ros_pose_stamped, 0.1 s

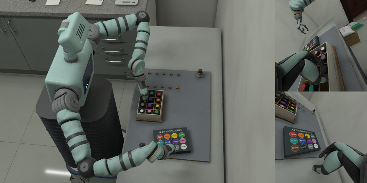R 549 -336 118, 0 0 -100, 71 71 0, 15, tips 13 20 104, 13 59 105, 6 36 62. L 378 23 68, 0 0 -100, -50 87 0, 17, tips 12 -19 104, 13 -59 106, 6 -38 53. Base. Camera 623 -1014 1482, -16 60 -78, 99 15 -9
right_pose: {position: {x: 0.5495, y: -0.3363, z: 0.1178}, orientation: {x: -0.382, y: -0.924, z: -0.001, w: 0.002}}
right_gripper: {position: 0.0152}
right_thumb: {thumb_x: 0.0127, thumb_y: 0.0198, thumb_z: 0.1045}
right_index: {index_x: 0.0129, index_y: 0.0590, index_z: 0.1053}
right_middle: {middle_x: 0.0055, middle_y: 0.0361, middle_z: 0.0622}
left_pose: {position: {x: 0.3777, y: 0.0233, z: 0.0677}, orientation: {x: 0.258, y: -0.966, z: 0.002, w: 0.002}}
left_gripper: {position: 0.0171}
left_thumb: {thumb_x: 0.0117, thumb_y: -0.0187, thumb_z: 0.1039}
left_index: {index_x: 0.0126, index_y: -0.0587, index_z: 0.1055}
left_middle: {middle_x: 0.0056, middle_y: -0.0380, middle_z: 0.0528}
base: {forward: 0.0000, left: 0.0000, turn_left: 0.000}

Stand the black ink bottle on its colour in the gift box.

right_pose: {position: {x: 0.5495, y: -0.3364, z: 0.1177}, orientation: {x: -0.382, y: -0.924, z: -0.001, w: 0.002}}
right_gripper: {position: 0.0148}
right_thumb: {thumb_x: 0.0127, thumb_y: 0.0198, thumb_z: 0.1050}
right_index: {index_x: 0.0125, index_y: 0.0591, index_z: 0.1057}
right_middle: {middle_x: 0.0055, middle_y: 0.0362, middle_z: 0.0623}
left_pose: {position: {x: 0.3778, y: 0.0236, z: 0.0753}, orientation: {x: 0.258, y: -0.966, z: 0.002, w: 0.002}}
left_gripper: {position: 0.0187}
left_thumb: {thumb_x: 0.0128, thumb_y: -0.0170, thumb_z: 0.1041}
left_index: {index_x: 0.0126, index_y: -0.0599, index_z: 0.1056}
left_middle: {middle_x: 0.0056, middle_y: -0.0381, middle_z: 0.0527}
base: {forward: 0.0000, left: 0.0001, turn_left: 0.000}
